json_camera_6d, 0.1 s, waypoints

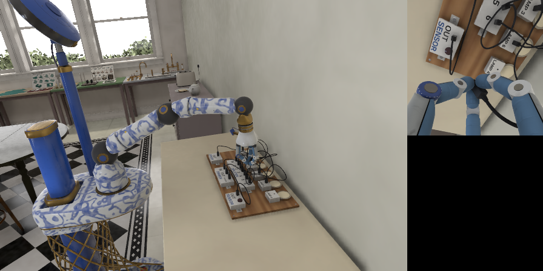R 196 110 1113, 16 90 41, 98 -18 1, 7, tips 0 -10 145, 11 3 144, -12 3 145. Base. Camera 750, -9 -92 -38
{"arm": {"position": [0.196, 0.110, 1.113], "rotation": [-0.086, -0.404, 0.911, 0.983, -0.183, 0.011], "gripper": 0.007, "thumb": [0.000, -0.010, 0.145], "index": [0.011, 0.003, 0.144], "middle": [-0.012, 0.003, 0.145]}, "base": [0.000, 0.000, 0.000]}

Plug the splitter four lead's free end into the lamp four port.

{"arm": {"position": [0.278, 0.121, 1.121], "rotation": [-0.160, -0.418, 0.894, 0.858, -0.506, -0.083], "gripper": 0.000, "thumb": [0.000, -0.008, 0.144], "index": [-0.002, -0.001, 0.136], "middle": [0.003, 0.000, 0.137]}, "base": [0.000, 0.000, 0.000]}
